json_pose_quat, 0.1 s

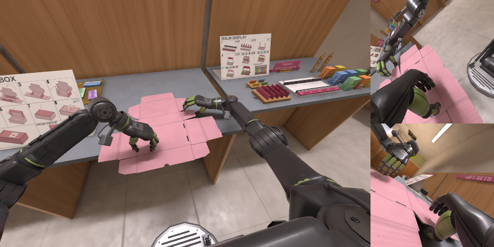R 634 -164 887, 23 69 -69, 20 66 72, 41, tips 15 19 125, 21 74 126, 4 75 125, -12 75 122, -28 77 109. L 439 72 897, -1 14 -99, 1 99 14, 40, tips 15 -19 124, 21 -74 125, 4 -74 125, -12 -74 122, -28 -77 109. Base. Camera 102 -19 1356, 68 -16 -71, -23 -97 0
{"right": {"position": [0.634, -0.164, 0.887], "rotation": [0.065, 0.139, 0.908, 0.389], "gripper": 0.041, "thumb": [0.015, 0.019, 0.125], "index": [0.021, 0.074, 0.126], "middle": [0.004, 0.075, 0.125], "ring": [-0.012, 0.075, 0.122], "little": [-0.028, 0.077, 0.109]}, "left": {"position": [0.439, 0.072, 0.897], "rotation": [0.007, -0.003, -0.998, -0.068], "gripper": 0.040, "thumb": [0.015, -0.019, 0.124], "index": [0.021, -0.074, 0.125], "middle": [0.004, -0.074, 0.125], "ring": [-0.012, -0.074, 0.122], "little": [-0.028, -0.077, 0.109]}, "base": [0.000, 0.000, 0.000]}

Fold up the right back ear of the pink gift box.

{"right": {"thumb": [0.015, 0.019, 0.124], "index": [0.021, 0.075, 0.126]}, "left": {"position": [0.490, 0.068, 0.902], "rotation": [0.006, -0.003, -0.998, -0.068], "index": [0.021, -0.075, 0.126], "middle": [0.004, -0.075, 0.125], "ring": [-0.012, -0.075, 0.122], "little": [-0.028, -0.078, 0.109]}}
